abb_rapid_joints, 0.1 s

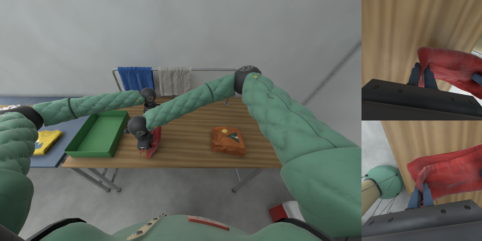R joints 87 8 -109 116 -109 77 22, 515 188 125, 13 0 -99, 99 0 13, 8. L joints 72 47 -88 109 -99 87 -27, 691 186 124, -12 0 -99, -99 -1 12, 13. Torso joints 769. Base. Head 0 46. Camera 146 5 728, 69 0 -73, 0 -100 0
T_ROB_R: MoveAbsJ [87.0,7.5,-108.5,115.8,-108.9,76.9,22.1], vmax, fine, tool0;
T_ROB_R: g_MoveTo 8.2;
T_ROB_L: MoveAbsJ [72.4,46.6,-87.8,109.4,-99.3,87.1,-26.7], vmax, fine, tool0;
T_ROB_L: g_MoveTo 12.9;
Set_torso [769.1];
Set_base [0.0,0.0,0.0];
Set_head [0.0,46.0];

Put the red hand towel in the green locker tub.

T_ROB_R: MoveAbsJ [88.1,7.2,-107.0,116.0,-107.0,77.9,21.9], vmax, fine, tool0;
T_ROB_R: g_MoveTo 5.4;
T_ROB_L: MoveAbsJ [73.6,47.3,-87.0,110.1,-97.9,88.4,-26.8], vmax, fine, tool0;
T_ROB_L: g_MoveTo 9.4;
Set_base [0.0,0.1,0.0];
